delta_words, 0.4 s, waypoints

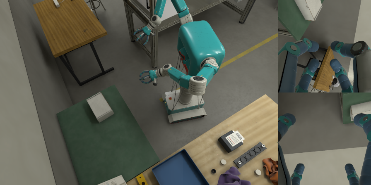R -94 1052 1185, -72 64 -27, -25 -60 -76, 110, tips 0 -62 123, 61 0 123, 0 62 123, -61 0 123. L -76 1065 762, -91 40 0, -29 -65 -71, 30, tips 0 22 123, 21 0 123, 0 -21 123, -22 0 123. Base. Camera 1396, -8 86 51, 100 9 0

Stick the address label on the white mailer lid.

R right 3 up 1 tipaway 0 open 1t500500499i500500500m500500500r500500500 L right 4 up 2 tipaway 0 close 1t500500500i500500500m500500500r500500500 B406488586
